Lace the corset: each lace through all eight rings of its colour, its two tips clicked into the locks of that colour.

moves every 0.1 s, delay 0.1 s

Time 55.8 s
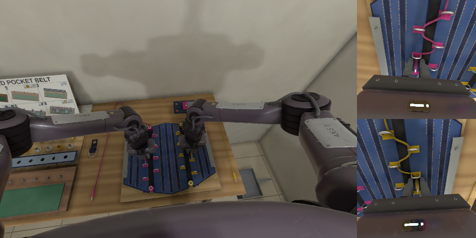C555 R519686329500600500599500513018e581582308 L465686322500600500599500512018e411576291

R500500499
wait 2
R500499499501501500482 L500499499500500500482
hold
R500499499500500500500
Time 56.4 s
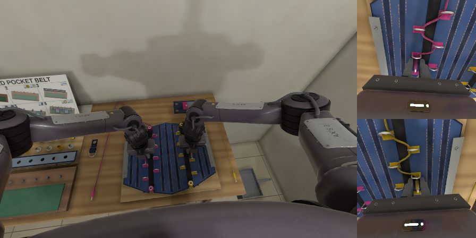C555 R519686329500600500599500512018e581582308 L465686322500600500599500512018e411576291

hold
hold
hold
R499498499 L501498500
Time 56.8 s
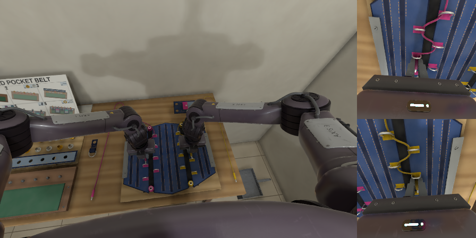C555 R518686329500600500599500512008e581582308 L465686322500600500599500512008e411576291

R491487498 L510487501
R481475499 L519475504
R477478508 L521478513
R476489519e471494509 L519489523e524495513
